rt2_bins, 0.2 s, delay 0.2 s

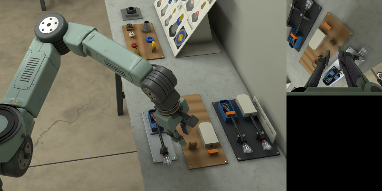R 704 57 65, 33 9 -94, -73 -61 -31, 25. Camera 456 -633 909, 14 71 -69, 98 -19 0

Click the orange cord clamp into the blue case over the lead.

0 145 119 128 108 137 181 202
